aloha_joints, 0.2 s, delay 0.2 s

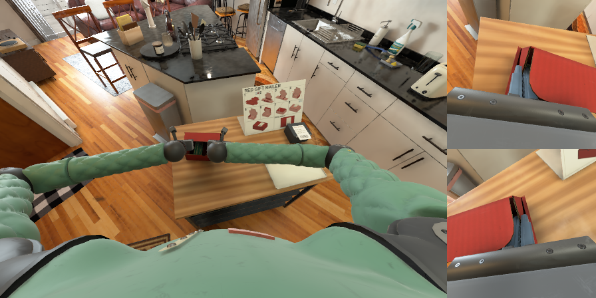R joints 48 31 -85 123 0 -96 92, 636 -8 134, 76 -8 -65, -14 -99 -4, 2. L joints 46 53 -81 129 3 -73 86, 649 178 134, 76 -3 -64, -1 -100 5, 2. Torso joints 829. Base. Head -3 54. Camera 134 -1 778, 58 -3 -82, -5 -100 0
[0.800, 0.933, -1.421, 2.250, 0.048, -1.283, 1.501, 0.02, 0.830, 0.547, -1.478, 2.149, 0.002, -1.676, 1.614, 0.02, 0.829, 0.000, 0.000, 0.000, -0.045, 0.949]

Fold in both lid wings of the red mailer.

[0.766, 0.938, -1.433, 2.251, -0.068, -1.260, 1.536, 0.00, 0.836, 0.559, -1.532, 2.176, -0.081, -1.681, 1.594, 0.18, 0.829, 0.000, 0.000, 0.000, -0.043, 0.946]
